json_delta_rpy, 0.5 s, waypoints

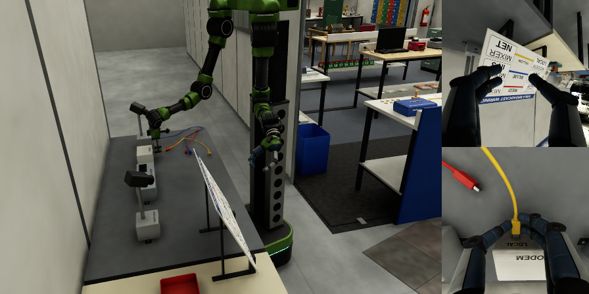R 552 -171 48, 0 2 -100, 17 99 2, 8, tips 0 -13 144, 12 12 146, -12 13 146. L 346 589 230, 76 31 -57, -37 93 0, 44, tips 0 31 145, 12 -30 146, -12 -30 147. Base. Camera 1042 1612 899, -41 -81 -42, -88 47 -3

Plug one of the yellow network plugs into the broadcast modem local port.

{"right": {"position": {"x": 6.8, "y": -2.1, "z": 0.2}, "rotation": {"roll": 0.0, "pitch": -0.2, "yaw": -0.1}, "grip": 0.00, "thumb": {"thumb_x": 0.0, "thumb_y": 14.4, "thumb_z": -6.5}, "index": {"index_x": 0.0, "index_y": -12.6, "index_z": -5.6}, "middle": {"middle_x": 0.0, "middle_y": -13.5, "middle_z": -5.5}}, "left": {"position": {"x": 0.9, "y": -0.1, "z": -0.2}, "thumb": {"thumb_x": 0.0, "thumb_y": 0.1, "thumb_z": 0.0}, "index": {"index_x": 0.0, "index_y": -0.1, "index_z": -0.1}, "middle": {"middle_x": 0.0, "middle_y": -0.1, "middle_z": -0.1}}, "base": {"forward": 0.1, "left": 0.0, "turn_left": 0.0}}
